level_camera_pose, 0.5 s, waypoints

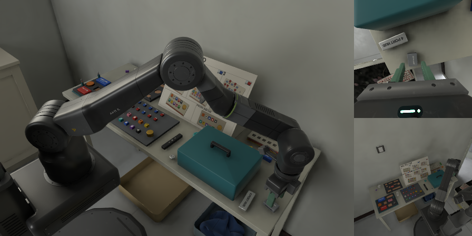R 306 709 483, -1 100 1, 78 0 62, 43. Base. Camera 759, -1 62 78, 100 1 0
R576677371499600501578500562043 B500500500

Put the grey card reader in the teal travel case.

R575685372500600500578500562043
